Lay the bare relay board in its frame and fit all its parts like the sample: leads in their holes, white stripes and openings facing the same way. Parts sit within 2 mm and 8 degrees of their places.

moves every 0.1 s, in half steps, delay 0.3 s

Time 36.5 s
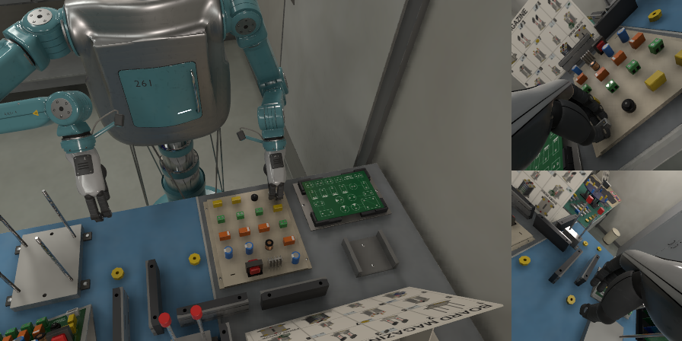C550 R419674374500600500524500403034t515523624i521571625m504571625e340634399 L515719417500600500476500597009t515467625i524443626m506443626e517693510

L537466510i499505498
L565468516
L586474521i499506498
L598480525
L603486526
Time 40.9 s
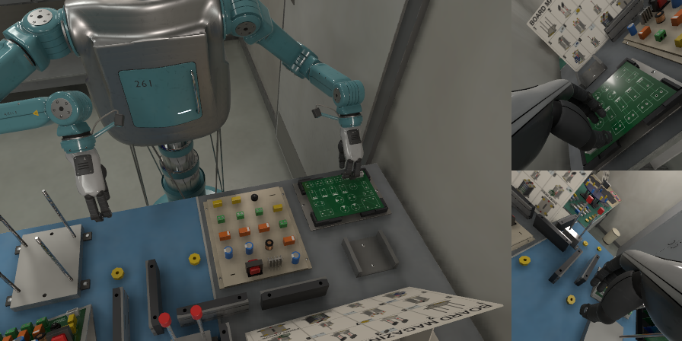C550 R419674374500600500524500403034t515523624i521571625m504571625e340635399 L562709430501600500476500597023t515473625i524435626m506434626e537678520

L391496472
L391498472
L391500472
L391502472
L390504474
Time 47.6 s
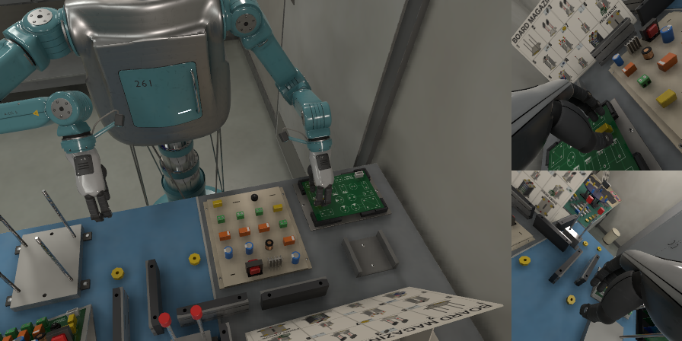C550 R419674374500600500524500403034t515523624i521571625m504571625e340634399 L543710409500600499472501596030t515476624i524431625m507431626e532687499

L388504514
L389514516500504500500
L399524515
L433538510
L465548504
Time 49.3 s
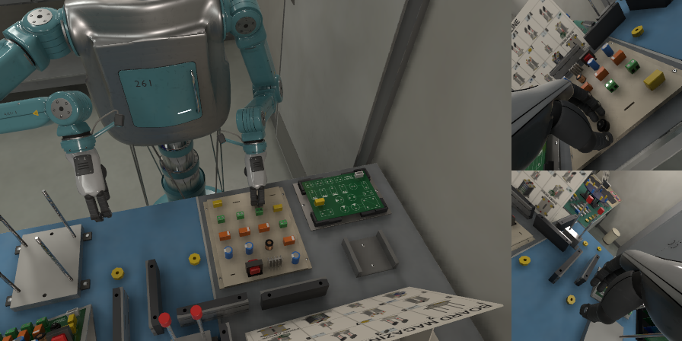C550 R419674374500600500524500403034t515523624i521571625m504571625e340634399 L502720414500600500476500597025t515473624i524434626m507434626e513695505

Lt500496500i500506500m500506500
Lt500501500i499506500m500501499
Lt500496499i499502499m499503498
Lt500491497i499503498m499505497
L502500501t501487497i499504498
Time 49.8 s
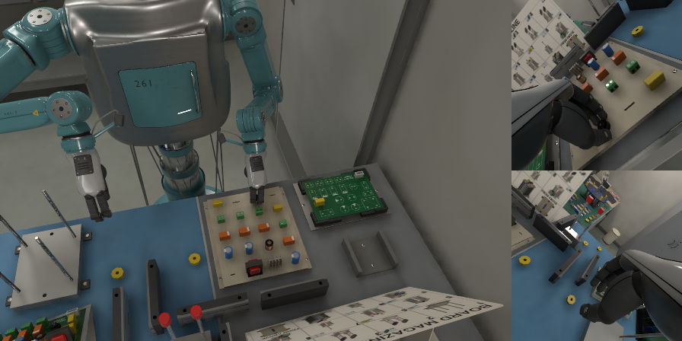C550 R419674374500600500524500403034t515523624i521571625m504571625e340634399 L502719414500600500476500597016t515471625i525441626m507440626e513695505

Lt501490498i499504499m500504499
hold
Li499505498m500505498
hold
Lt501491497
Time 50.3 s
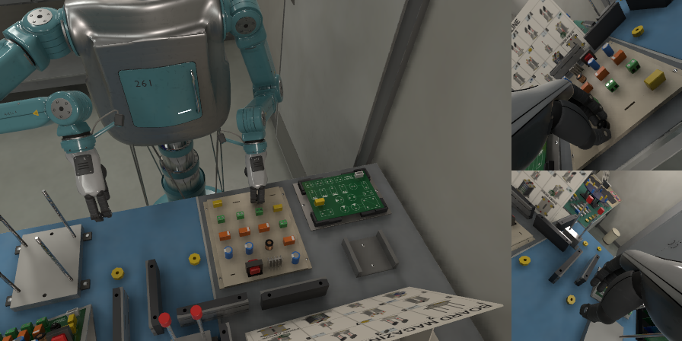C550 R419674374500600500524500403034t515523624i521571625m504571625e340634399 L502719415500600500476500597014t515469624i524440626m506440626e513695505

L500490500
L503480500t501490497
L520472503
L544468505
L573468509502502501500
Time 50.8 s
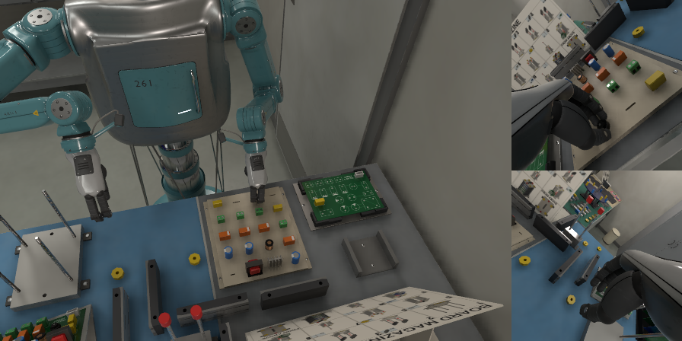C550 R419674374500600500524500403034t515523624i521571625m504571625e340634399 L502718415500600500476500597014t515470624i524441625m506440625e513695505

L597474514t501489497
L608480515500500500500m500506498
L614486514t501488497i499506499
L614490514
L614492514i499506498
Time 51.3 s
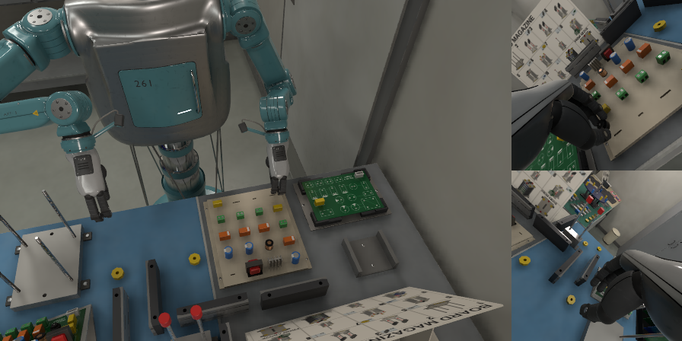C550 R419674374500600500524500403034t515523624i521571625m504571625e340634399 L522710417500600500476500597014t515469624i524441625m507440626e526690507

L614496514
L614500514
L613504516
L611506514
L596510511
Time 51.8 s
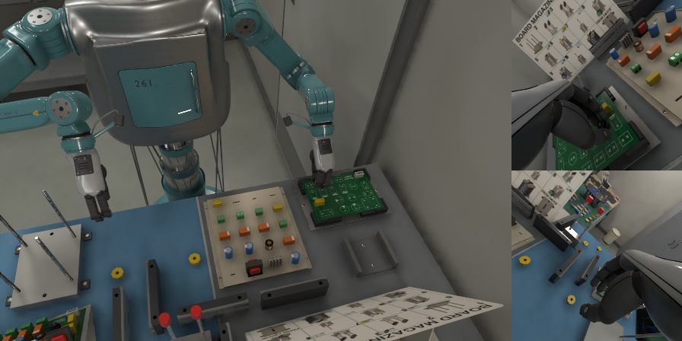C550 R419674374500600500524500403034t515523624i521571625m504571625e340634399 L553709421499600500476500597014t515469624i524441625m507440626e538681513

L576516508
L545522506
L519524504
L503516502
hold
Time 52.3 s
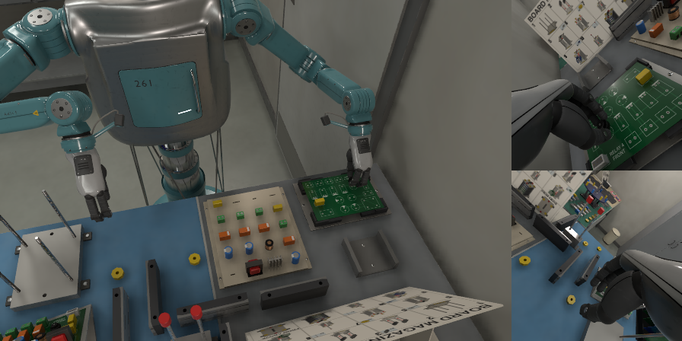C550 R419674374500600500524500403034t515523624i521571625m504571625e340634399 L575712424499600500476500597014t515469624i524441625m507440626e544676513

L498502499
hold
hold
L500502500
L500506497
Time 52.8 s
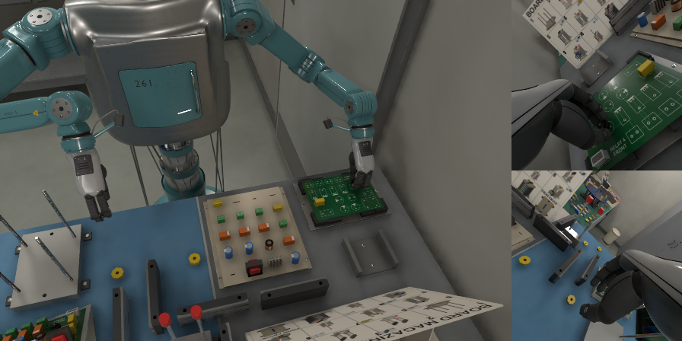C550 R419674374500600500524500403034t515523624i521571625m504571625e340634399 L575714424500600500476500597014t515469624i524441625m507440626e543676513

L500512497
L500516500e491510496
hold
L500504500
hold
hold
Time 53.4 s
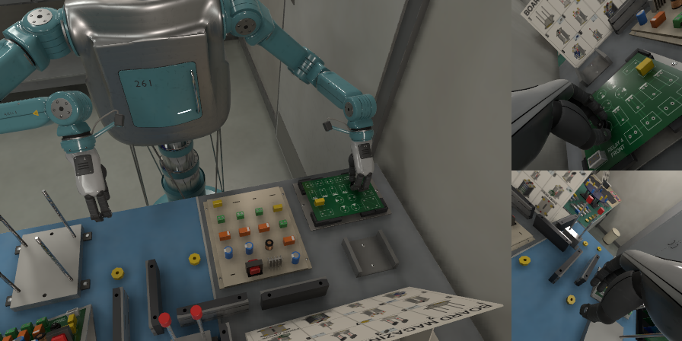C550 R419674374500600500524500403034t515523624i521571625m504571625e340634399 L575717424500600500476500597014t515469624i524441625m507440626e542678512

Lt501491498i499504499m499504498
L500500500t500497499i500501499m500502499
Lt500501500i500499500m500499500
Lt500501500i500499500m500499500
Lt500502500i500498500m500498500
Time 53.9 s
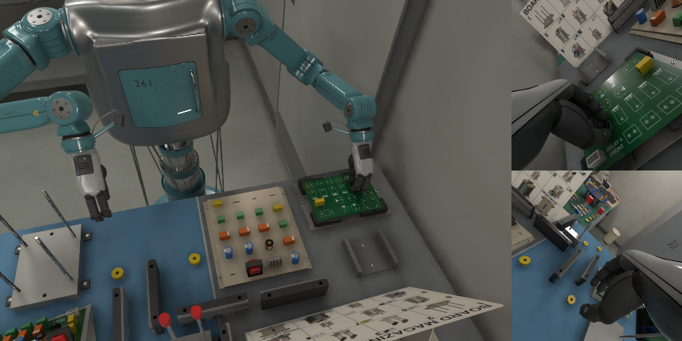C550 R419674374500600500524500403034t515523624i521571625m504571625e340634399 L575717424500600500476500597014t515470624i524441625m506440626e542678512

L499500502t500502500i500497500m500497500
L499496502t500505500i500493500m500493500
L499492502t500503500
L497482500t500501500i499496500
L488472499t500499500m500499500
L465472494
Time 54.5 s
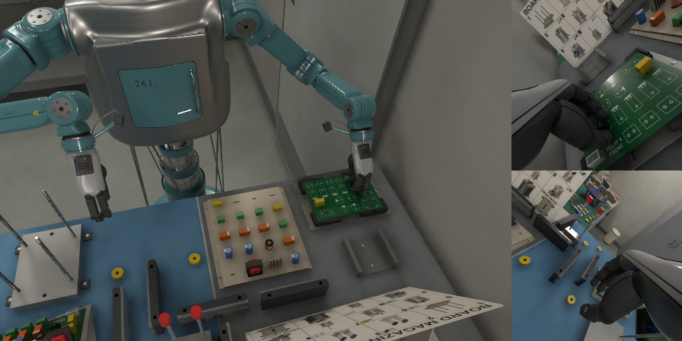C550 R419674374500600500524500403034t515523624i521571625m504571625e340634399 L575716424500600500476500597025t515475625i525435625m507434626e542677512

L438478489t500499500
L413484486
L400488484
L396490483
L394492482
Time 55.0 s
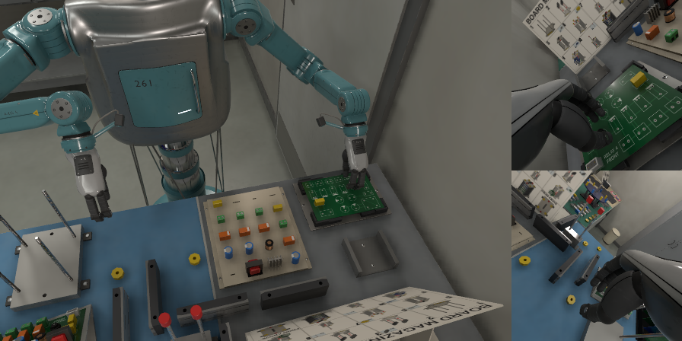C550 R419674374500600500524500403034t515523624i521571625m504571625e340634399 L566710423500600500476500597027t515474625i524433625m507432626e540679513

L394496482
L396496483
L396498483
L394498482
L394500482e448534459
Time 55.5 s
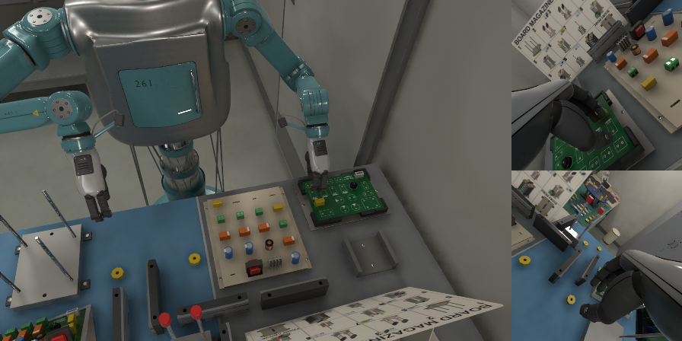C550 R419674374500600500524500403034t515523624i521571625m504571625e340634399 L538708418500600500476500597027t515474625i524433625m507432626e533685509

L394502482
L395502485
L395502485
L396506483
L396508483
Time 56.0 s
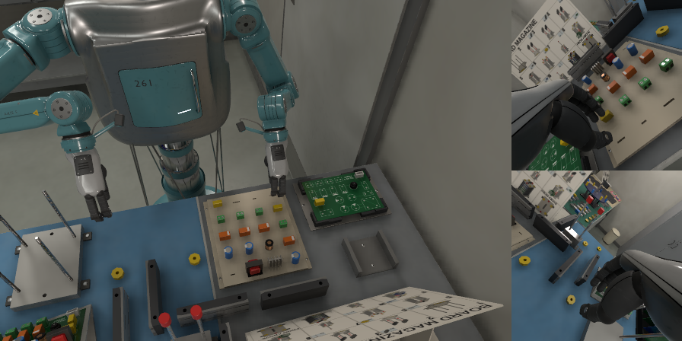C550 R419674374500600500524500403034t515523624i521571625m504571625e340634399 L510708413500600500476500597027t515474625i524433625m507432626e520694498

L399512483e452512460
L405518485e470506463
L435532490e483502485
L466542495
L488538499
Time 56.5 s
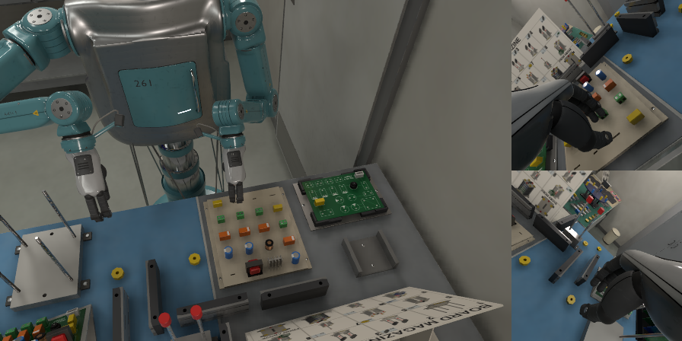C550 R419674374500600500524500403034t515523624i521571625m504571625e340634399 L483710409500600500476500597027t515474625i524433625m507432626e506698488

L497526500
hold
hold
hold
hold
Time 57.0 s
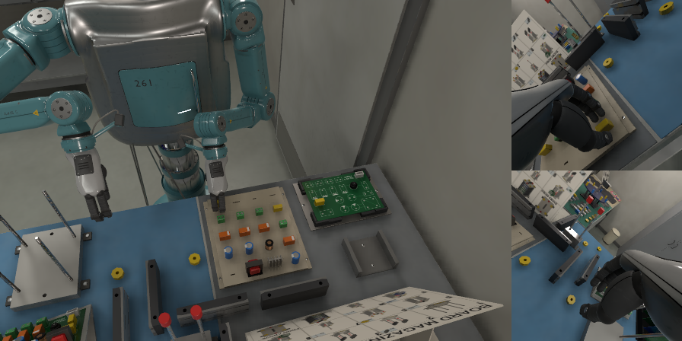C550 R419674374500600500524500403034t515523624i521571625m504571625e340634399 L476719408500600500476500597027t515474625i524433625m507432626e505698490

hold
Lt500494500i500505500m500506500
hold
Lt500495500i500505500m500506500
Lt500495500i500505500m500506500
Lt500495500i500505500m500506500
Lt500495500i500505500m500506500
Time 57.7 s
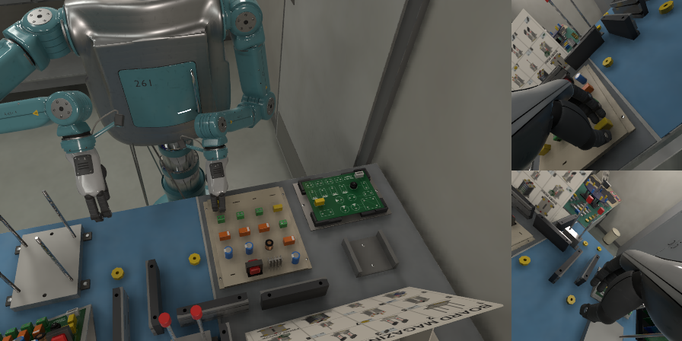C550 R419674374500600500524500403034t515523624i521571625m504571625e340634399 L476719408500600500476500597017t515469625i524437625m507437626e505698490

Lt500500499i500506500m500502499
Lt500495498i500502499m500503498
L500492500t501490496i499503498m499504497
L504482501t501485496i499503498m499506498
L523472502i499504498
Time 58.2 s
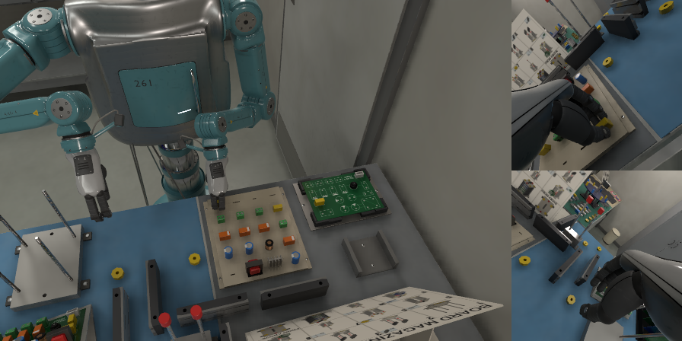C550 R419674374500600500524500403034t515523624i521571625m504571625e340634399 L476718408500600500476500597010t515467625i524443626m507443626e505698490

L546470504t501488496i499505498m500506497
L575474506i499506498
L596478508t501489496
L609484510
L612486510
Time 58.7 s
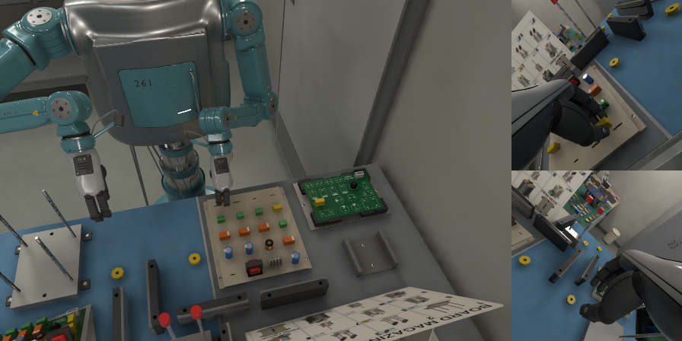C550 R419674374500600500524500403034t515523624i521571625m504571625e340634399 L483713408500600500476500597007t515464624i524442625m507443626e510697490

L612490510
L613490508
L615494510
L613494508
L612496510
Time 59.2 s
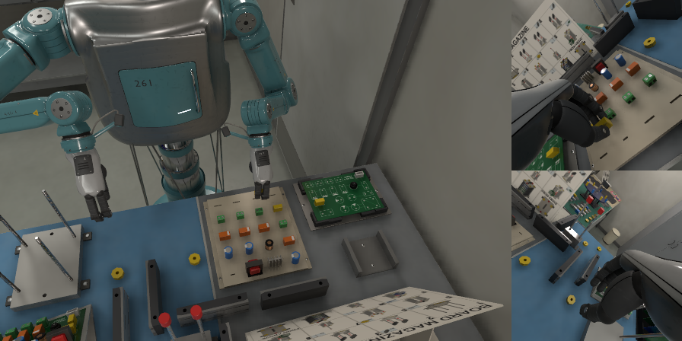C550 R419674374500600500524500403034t515523624i521571625m504571625e340634399 L508709411500600500476500597007t515465624i524442625m507443625e525692497

L613498511
L615498510
L613498508
L612502510
L612504510
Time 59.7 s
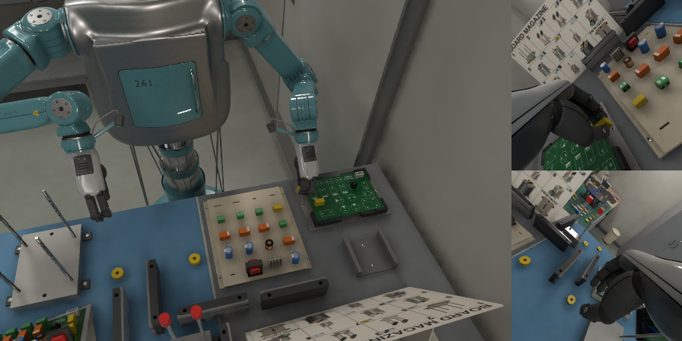C550 R419674374500600500524500403034t515523624i521571625m504571625e340634399 L538708413500600500476500597007t515465624i524442625m507443625e539682506

L613504511
L610506509
L596510508
L575514506
L545522503
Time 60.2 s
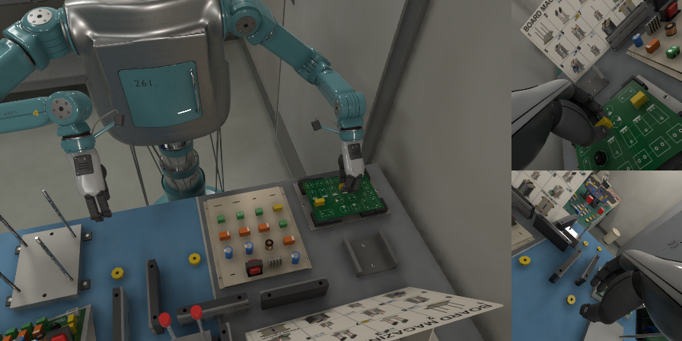C550 R419674374500600500524500403034t515523624i521571625m504571625e340634399 L568708416499600500476500597007t515465624i524442625m507443625e548673508

L519524501
L504516501
L500506500
hold
hold
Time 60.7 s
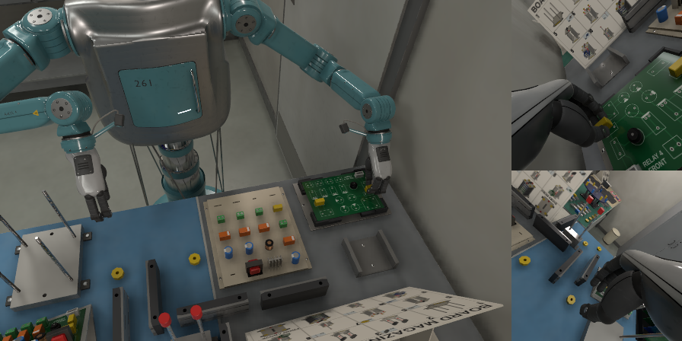C550 R419674374500600500524500403034t515523624i521571625m504571625e340634399 L585713418499600500476500597007t515465624i524442625m507443625e551670506

L500504500500504500500
L500506500500508500500
L500510500500508500500
L498514499
hold
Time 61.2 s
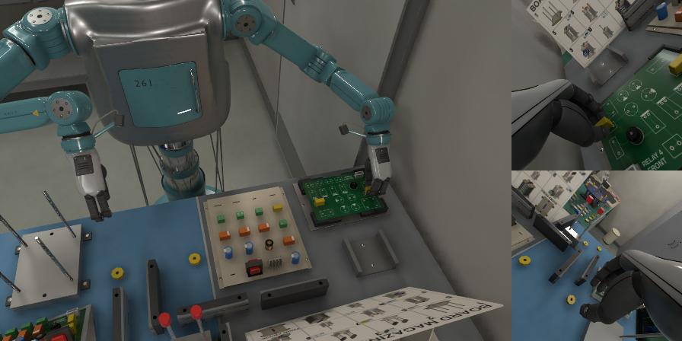C550 R419674374500600500524500403034t515523624i521571625m504571625e340634399 L585714418500600500478500598007t515465624i524442625m507443625e551670505

L500504500
hold
hold
hold
hold
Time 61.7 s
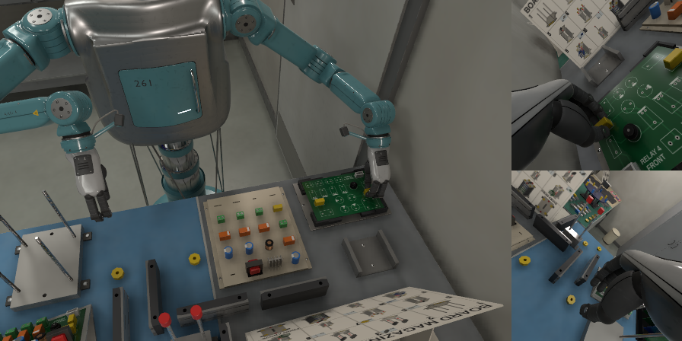C550 R419674374500600500524500403034t515523624i521571625m504571625e340634399 L585716417500600500481500598007t515465624i524442625m507443625e550671505

hold
L503502500
hold
L500502500
hold
Lt501491498i499504499m499504499
Lt500497499i500501499m500501499
Lt500501500i500499500m500499500
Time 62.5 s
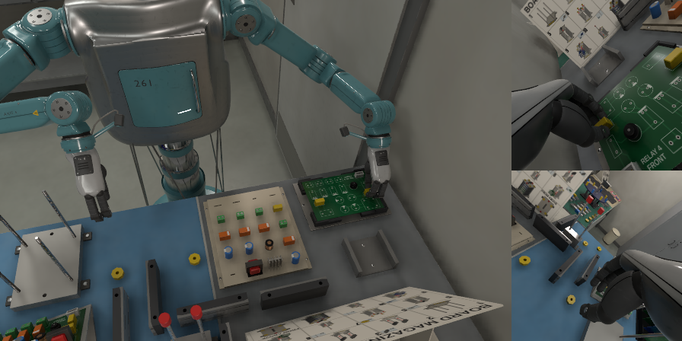C550 R419674374500600500524500403034t515523624i521571625m504571625e340634399 L585716417500600500481500598007t515465624i524442625m507443625e550671505

Lt500501500i500499500
Lt500502500i500498500m500498500
L500500500t500502500i500497500m500497500
Lt500505500i500495500m500493500
L500496500t500504500
L500490500i500497500
L497480500m500499500
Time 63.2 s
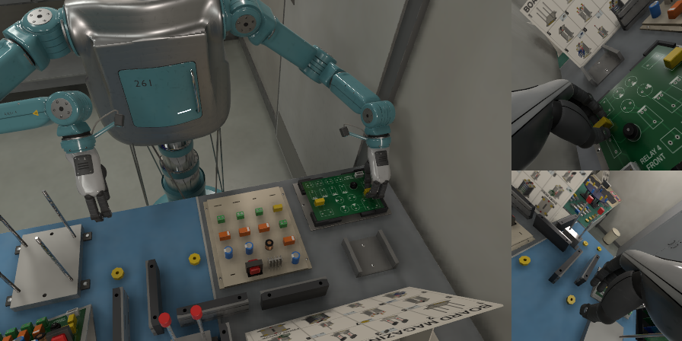C550 R419674374500600500524500403034t515523624i521571625m504571625e340634399 L585716417500600500481500598014t515468624i524439625m507439625e550671505

L490470497500498500500
L463472493
L435478487
L413484483
L400488481500498500500
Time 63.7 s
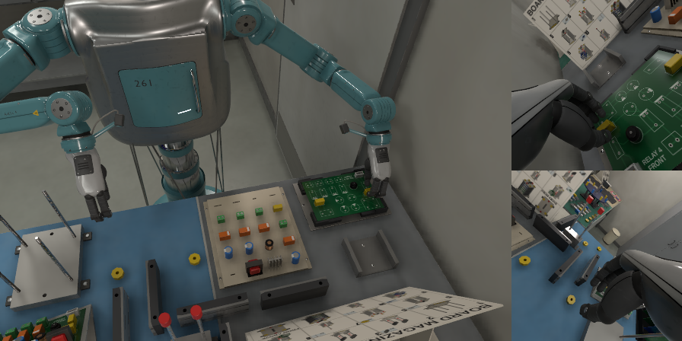C550 R419674374500600500524500403034t515523624i521571625m504571625e340634399 L583711417500600500480500598022t515471624i524435625m507434625e551670506

L394492479
L392496478
L394498479499498502500
L394502479e466538472
L394506479500498500500e460540466
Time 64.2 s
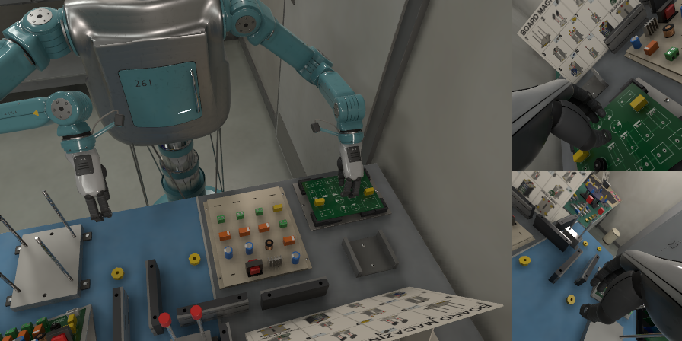C550 R419674374500600500524500403034t515523624i521571625m504571625e340634399 L559708412500600500479500598022t515471624i524435625m507434625e546675506

L394508479e458540462
L395512480
L404520482
L435534487499498502500
L468544494
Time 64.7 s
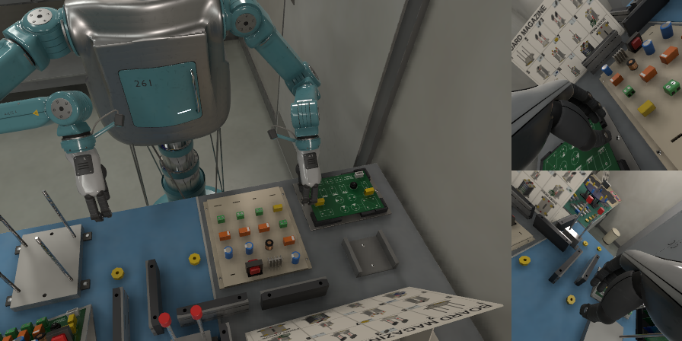C550 R419674374500600500524500403034t515523624i521571625m504571625e340634399 L533709407501600500477500597022t515471624i524435625m507434625e538683499

L488540499502500501500
L497526500
L500512500
hold
hold
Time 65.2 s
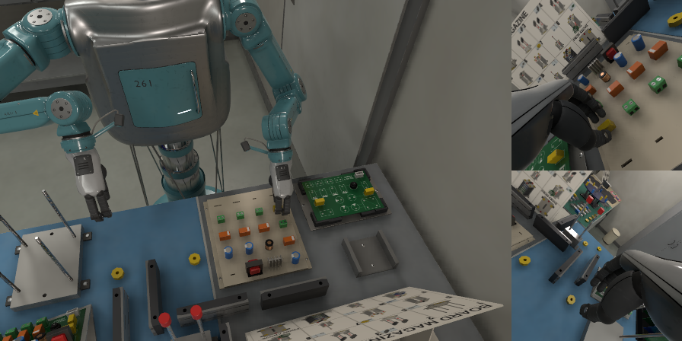C550 R419674374500600500524500403034t515523624i521571625m504571625e340634399 L519718404500600500476499597022t515471624i524435625m507434625e529690496

Lt500497500i500502500m500503500
L502500501t500495500i500504500m500505500
Li500504500m500505500
Lt500496500i500504500m500505500
Lt500496500i500504500m500505500
Lt500496500i500504500m500506500
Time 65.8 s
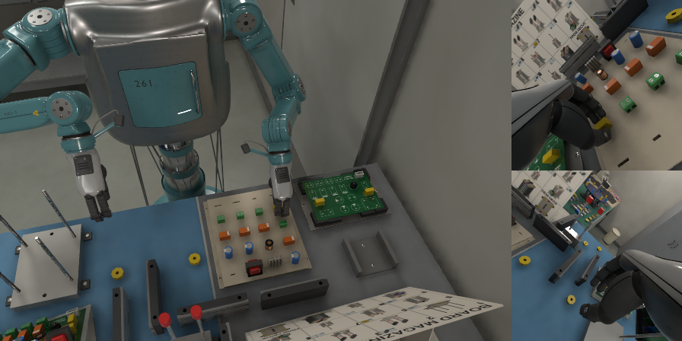C550 R419674374500600500524500403034t515523624i521571625m504571625e340635399 L519719404500600500476500597015t515468624i524438625m507438625e529690496

Lt500501500m500501500
Lt500496498i499501499m499502498
Lt501490497i499502499m499504498
Lt501486496i499504498m499505497
Lt501488497
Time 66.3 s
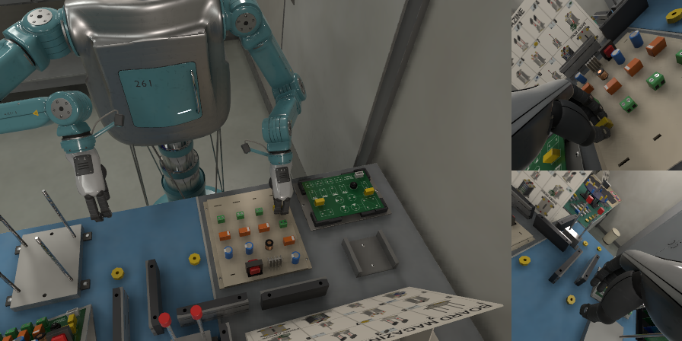C550 R419674374500600500524500403034t515523624i521571625m504571625e340635399 L519719404500600500476500597010t515467625i524442626m507442626e529690496

Li499506498m500506497
hold
hold
hold
L500494500
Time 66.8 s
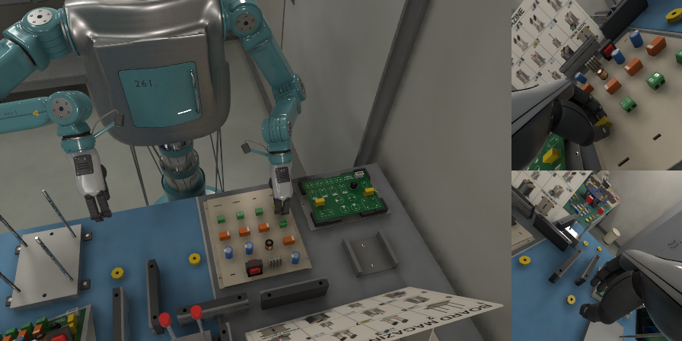C550 R419674374500600500524500403034t515523624i521571625m504571625e340635399 L519719405500600500476500597008t515464624i524441625m506442625e529690496

L503484500500498500500
L510472503498488499500
L521464505498476499500
L542464514500466500500
L561468518500460500500
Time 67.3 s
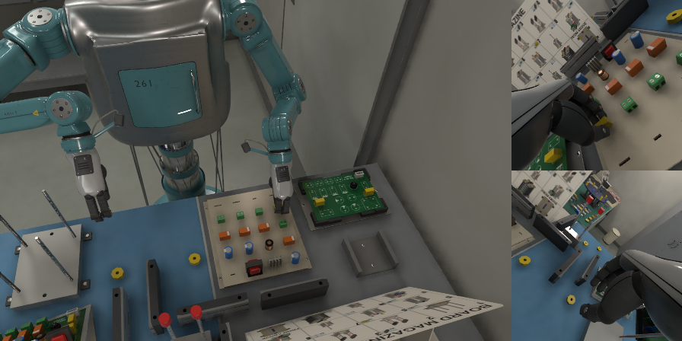C550 R419674374500600500524500403034t515523624i521571625m504571625e340635399 L519717405500600500475500597008t515464624i524441625m507442625e529690496

L574476524500454500500
L578482525500450500500
L578486525501448498500
L579490524501446498500
L581492525500444500500
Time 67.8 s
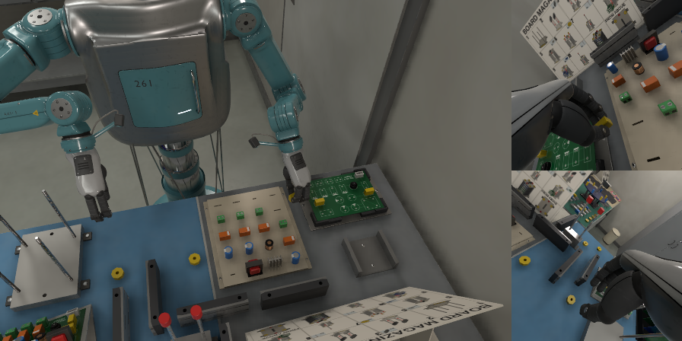C550 R419674374500600500524500403034t515523624i521571625m504571625e340635399 L533708409500600499443500582008t515464624i524441625m507442625e529690496

L581494525500444500500
L581496525501444498500e507496480
L581498525501444498500
L583500526501446498500
L580504526501448498500
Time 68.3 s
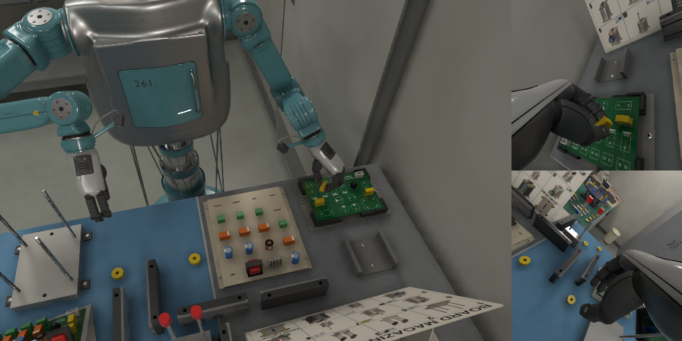C550 R419674374500600500524500403034t515523624i521571625m504571625e340634399 L555706416499600499410500545008t515464624i524441625m507442625e528690492

L579508524501452498500
L577514524500454500500
L565520520500458500500
L547526514501464498500
L525526506501478498500
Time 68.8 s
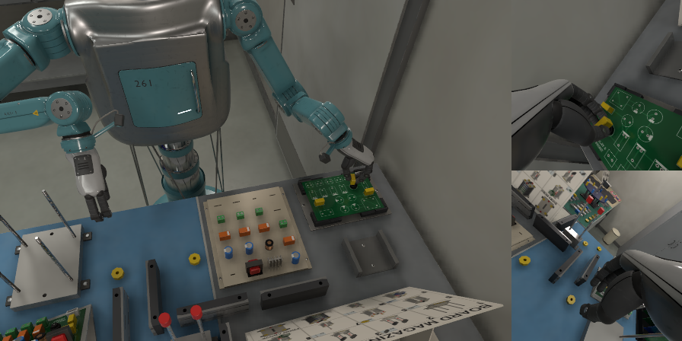C550 R419674374500600500524500403034t515523624i521571625m504571625e340634399 L576707423500600500400500499008t515464624i524441625m507442625e531689485

L509522502500490497500t500489496i499505499
hold
hold
L500502500
L500502500
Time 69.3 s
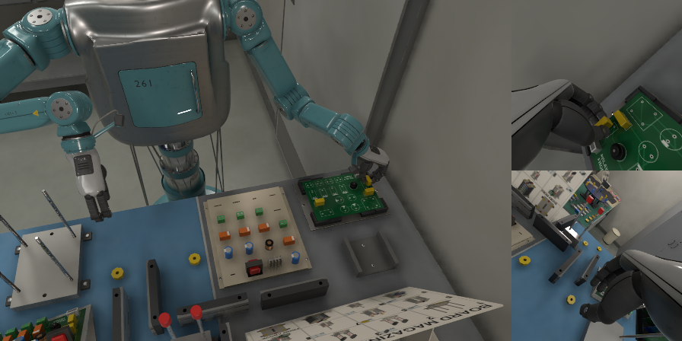C550 R419674374500600500524500403034t515523624i521571625m504571625e340634399 L585713425500600500403500476008t515464624i524441625m507442625e530688482

hold
L498504499500504500500
L498508499500508500500
L500512500500508500500
L502514501
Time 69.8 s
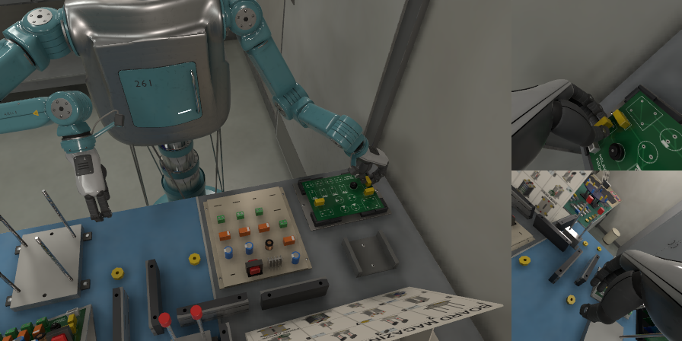C550 R419674374500600500524500403034t515523624i521571625m504571625e340634399 L584713425500600500403500476008t515464624i524441626m507442625e530689483

L500510500
hold
hold
hold
Lt500495498i500503499m500503499
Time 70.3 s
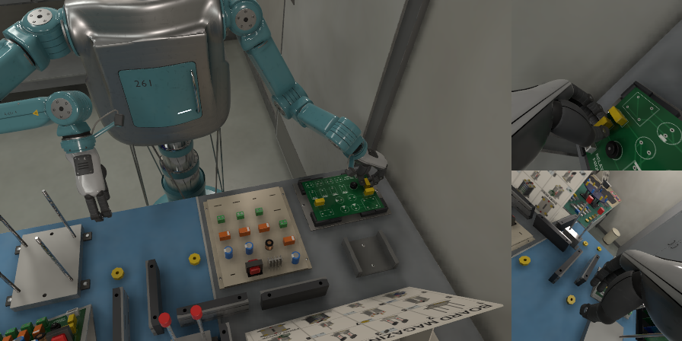C550 R419674374500600500524500403034t515523624i521571625m504571625e340634399 L584716425500600500402500481008t515464624i524442625m507442625e529689484

Lt501500500i500501500m500501500
Lt500501500i500499500m500499500
L500500500t500501500i500498500m500498500
Lt500502500i500497500m500497500
Lt500502500i500497500m500497500
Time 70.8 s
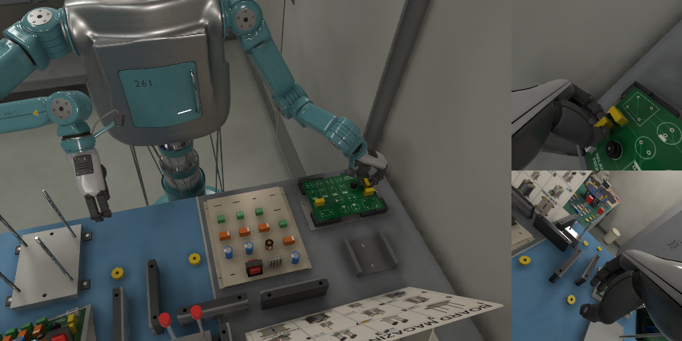C550 R419674374500600500524500403034t515523624i521571625m504571625e340634399 L584716425500600500402500481009t515466624i524441626m507442625e529689484

L502496501t500505500i500494500m500494500
L500492500e508496503
L498482499500504500500
L491474496500510500500
L470472490500522500500
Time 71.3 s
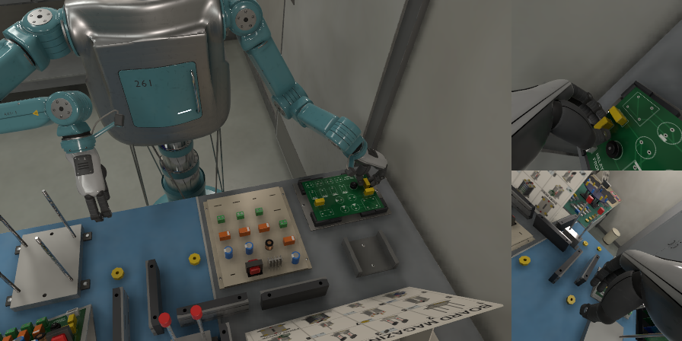C550 R419674374500600500524500403034t515523624i521571625m504571625e340634399 L584716425500600500402500481019t515470624i524436625m507436625e529689484

L443478483500534500500
L422484478500542500500
L410488474500546500500
L405492470499550502500e489506522
L405494470500552503500
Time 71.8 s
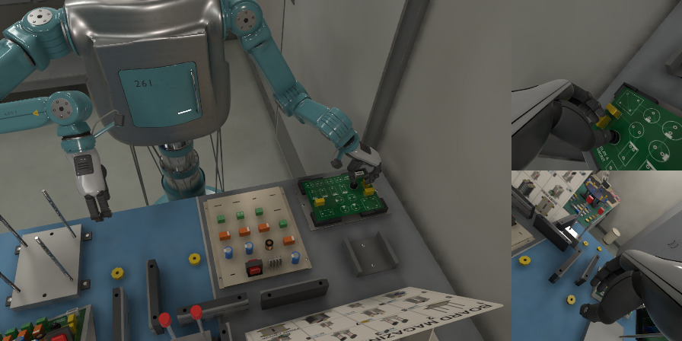C550 R419674374500600500524500403034t515523624i521571625m504571625e340634399 L574709422501600500400501504023t515472624i524434626m507434625e529690488

L406496473502554501500
L404498472500556500500
L405500470499558502500
L405502470500558503500
L405504470502556501500
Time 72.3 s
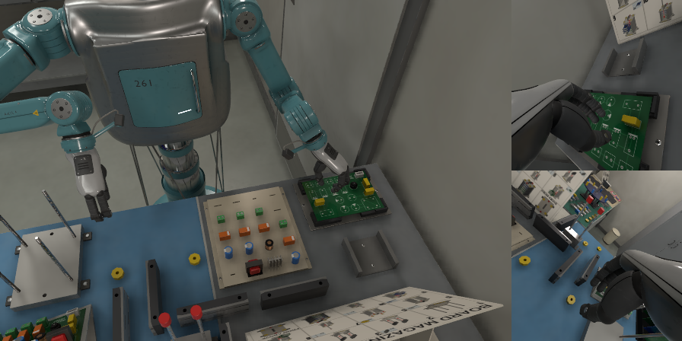C550 R419674374500600500524500403034t515523624i521571625m504571625e340634399 L548708414501600500413501550023t515472624i524434626m507434625e526691493

L405504470500554500500e505498494
L405504470499552502500
L407508471500548503500
L409514473500544503500
L417520474499538502500
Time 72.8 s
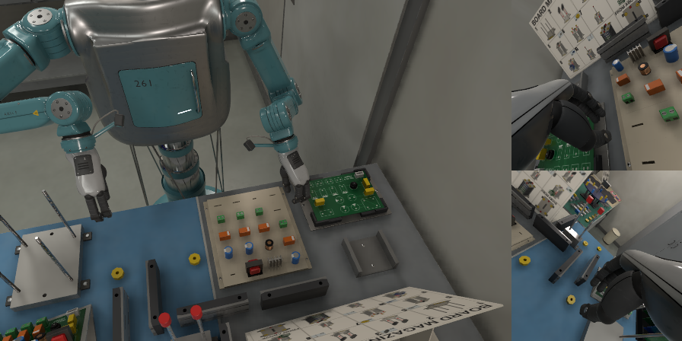C550 R419674374500600500524500403034t515523624i521571625m504571625e340634399 L523709406501600500448500586023t515472624i524434626m507434625e526691492

L445532484499526502500
L473542493499516502500
L492538497
L500524500
L500512500500500500500
